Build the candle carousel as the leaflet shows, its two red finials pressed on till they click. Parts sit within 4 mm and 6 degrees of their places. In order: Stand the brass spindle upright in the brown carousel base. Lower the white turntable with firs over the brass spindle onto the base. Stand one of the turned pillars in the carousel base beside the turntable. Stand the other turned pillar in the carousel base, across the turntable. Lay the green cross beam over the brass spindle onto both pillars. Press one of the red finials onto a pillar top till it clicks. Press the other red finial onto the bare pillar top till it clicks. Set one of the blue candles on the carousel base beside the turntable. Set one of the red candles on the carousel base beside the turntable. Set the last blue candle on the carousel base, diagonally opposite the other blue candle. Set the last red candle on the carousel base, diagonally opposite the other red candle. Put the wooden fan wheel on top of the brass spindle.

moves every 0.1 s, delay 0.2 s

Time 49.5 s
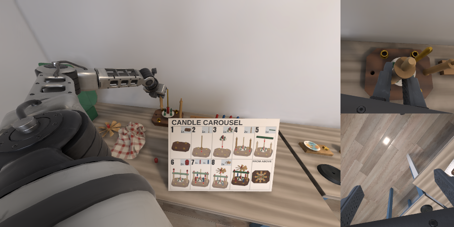C537 R594523210500600500437500578110e586500146 L481597416525577559592499462016e420536333 E550537

L488531509501499500500
L495520503
hold
hold
hold
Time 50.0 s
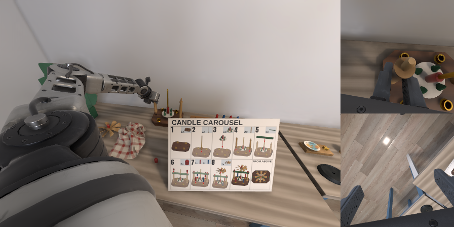C537 R594523210500600500437500578110e586500146 L474609422524577560593500463016e423537335 E550537

hold
hold
hold
L501500500
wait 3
L500501500
L500503500
L500505500
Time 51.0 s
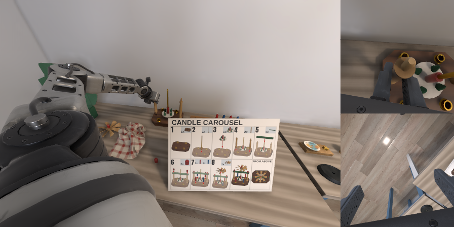C537 R594523210500600500437500578110e586500146 L475609422524577560593500463016e424537335 E550537

L500505500
L500505500
L500505500
L500505500
L500505500
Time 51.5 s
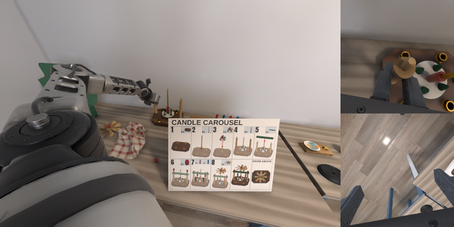C537 R594523210500600500437500578110e586500146 L475612422524577560593500463016e425538336 E550537

L500505500
L500506500
L500505500
L501505500
L501505500
